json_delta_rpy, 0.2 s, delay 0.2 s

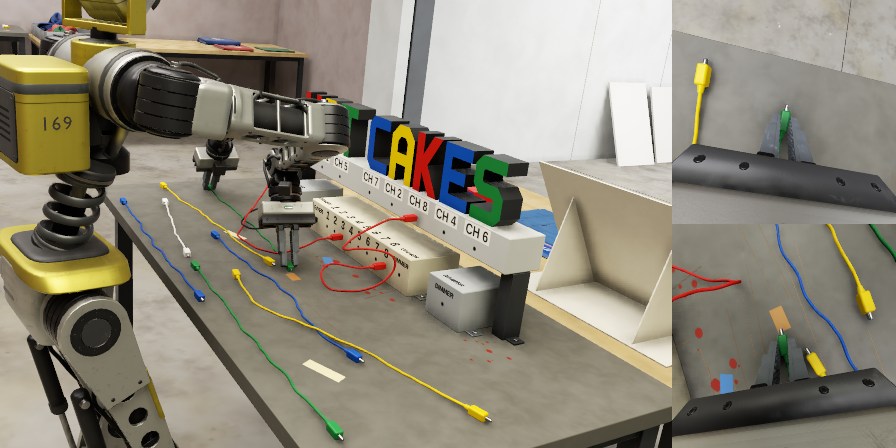R 394 -75 17, -19 -47 -86, -93 38 0, 12. L 527 496 16, 10 49 -87, 98 -19 0, 12. Base. Camera -433 -1202 557, 61 73 -31, 78 -62 8

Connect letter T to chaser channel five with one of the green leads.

{"right": {"position": {"x": 1.5, "y": 2.5, "z": 13.0}, "rotation": {"roll": 0.0, "pitch": 0.0, "yaw": 2.6}, "grip": 0.00}, "left": {"position": {"x": 0.2, "y": -2.8, "z": 11.5}, "rotation": {"roll": 0.0, "pitch": 0.0, "yaw": -1.7}, "grip": 0.00}}
